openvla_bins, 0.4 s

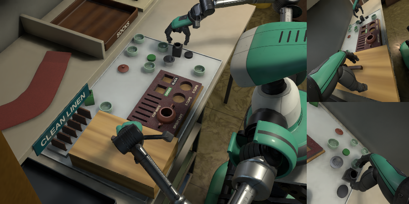R 109 -271 1529, 0 65 76, -96 -23 19, 54, tips 15 12 125, 24 81 126, 6 81 125, -10 40 66, -21 39 60. L -52 140 1081, 1 65 76, 6 76 -65, 81, tips 15 1 124, 23 -95 125, 6 -94 125, -10 -40 66, -21 -39 60. Base. Camera 1866, 0 -65 -76

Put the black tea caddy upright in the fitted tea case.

128 142 144 128 128 129 142 128 128 128 128 128 128 128 128 128 128 128 128 128 128 128 128 128 128 128 128 128 214 128 128 128 128 128 128 128 128 128 128 128 128 128 128 128 128 128 128
